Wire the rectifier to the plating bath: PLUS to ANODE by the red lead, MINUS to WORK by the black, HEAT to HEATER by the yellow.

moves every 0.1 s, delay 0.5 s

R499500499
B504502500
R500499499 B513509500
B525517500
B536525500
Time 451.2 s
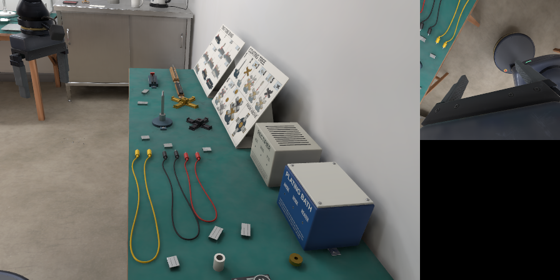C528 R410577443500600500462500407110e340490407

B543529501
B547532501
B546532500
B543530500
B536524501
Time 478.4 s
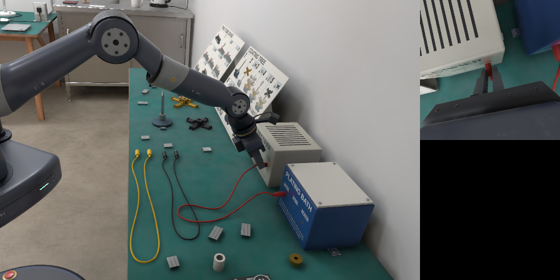C528 R552633463546588510521500402013e454542435

hold
hold
R497498499500500501521
hold
hold
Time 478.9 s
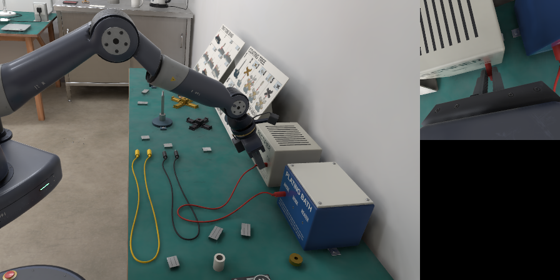C528 R552633463548587510521500402013e453541435

hold
R498498500
R494490499
R489480497500499499500
R481467497500497499500
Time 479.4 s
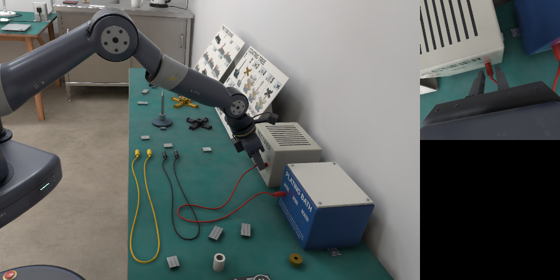C528 R551633463547587510521500402034e453540435

R474457498500493500500
R470453502500483500500
R466456506500473500500
R463464509500468500500
R462475512500466501500
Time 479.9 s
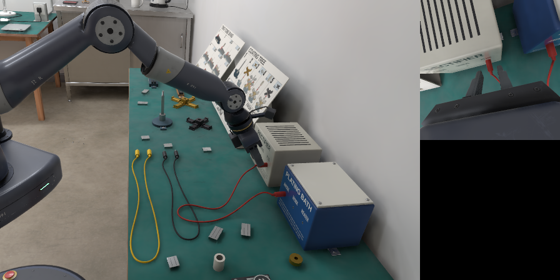C528 R545622462548587512525500403034e448532434

R458485514500465501500
R456494515501465500500
R453501517501464500500
R452505518500465500500
R450510518500465501500
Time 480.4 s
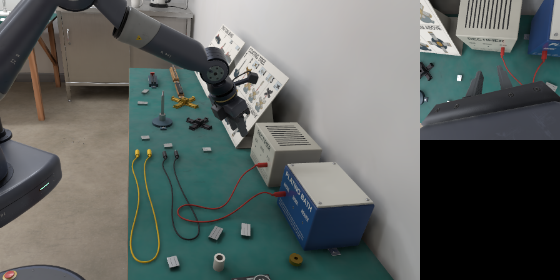C528 R528604466537587532566500425034e435514428

R451514517501466501500
R456522517501469501500
R464530516500475500500
R476538513500484500500
R489540509500493500500
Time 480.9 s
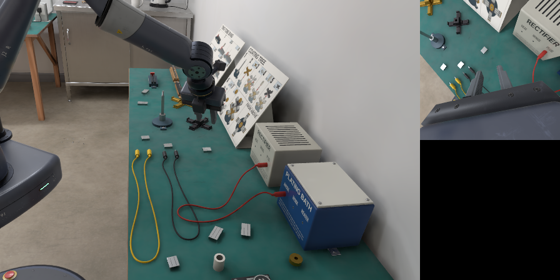C528 R503605476510587548598499481034e429509427

R495537505
R497527504
R498515502
R499506500
hold
